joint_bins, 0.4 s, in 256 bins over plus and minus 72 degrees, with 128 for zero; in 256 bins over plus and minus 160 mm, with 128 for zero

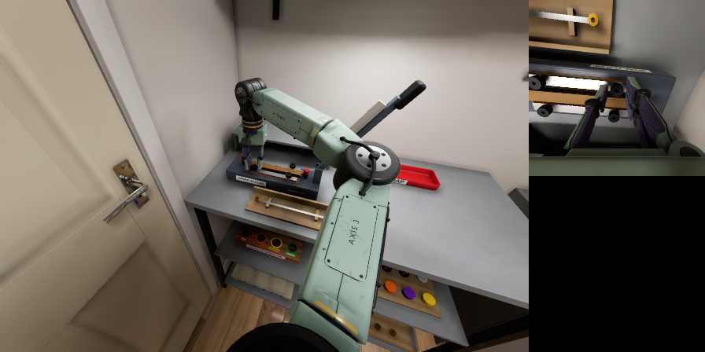R joints 23 103 -83 79 -78 99 -121, 781 176 93, 0 0 -100, 3 100 0, 29. Torso joints 618. Base. Head 13 40. Camera 239 18 507, 75 17 -64, 22 -98 0

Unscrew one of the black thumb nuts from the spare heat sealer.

128 132 123 127 133 125 211 61 128 128 128 128 128 128
